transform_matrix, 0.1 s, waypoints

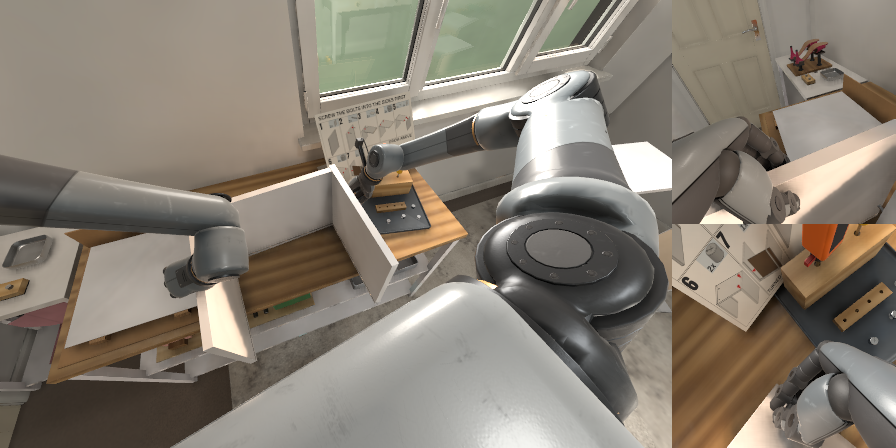R 567 -304 906, 24 77 -59, 14 -63 -77, 0, tips 16 43 121, 24 53 125, 6 52 125, -14 62 120. L 448 127 1015, 42 -8 -91, -10 -99 4, 12, tips 16 -32 123, 25 -61 124, 6 -61 124, -14 -61 121. Base. Head -29 55. Camera 113 -35 1515, 50 -27 -82, -48 -88 0
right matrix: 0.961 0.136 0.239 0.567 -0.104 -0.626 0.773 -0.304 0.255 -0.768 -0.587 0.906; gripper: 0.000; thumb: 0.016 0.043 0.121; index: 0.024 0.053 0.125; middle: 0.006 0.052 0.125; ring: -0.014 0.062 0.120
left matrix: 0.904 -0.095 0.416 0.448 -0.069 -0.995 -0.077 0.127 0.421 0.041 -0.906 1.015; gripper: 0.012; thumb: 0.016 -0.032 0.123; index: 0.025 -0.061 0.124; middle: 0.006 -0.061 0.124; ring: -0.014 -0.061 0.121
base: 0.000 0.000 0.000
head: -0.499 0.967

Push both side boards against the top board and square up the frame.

right matrix: 0.960 0.142 0.240 0.567 -0.100 -0.627 0.772 -0.304 0.260 -0.766 -0.588 0.906; index: 0.024 0.052 0.125; middle: 0.006 0.052 0.124; ring: -0.014 0.061 0.120
left matrix: 0.902 -0.094 0.421 0.449 -0.070 -0.995 -0.073 0.136 0.426 0.036 -0.904 1.017; gripper: 0.000; thumb: 0.022 -0.066 0.107; index: 0.023 -0.041 0.116; middle: 0.006 -0.053 0.120; ring: -0.014 -0.055 0.119
base: 0.000 0.000 -0.001
head: -0.494 0.967
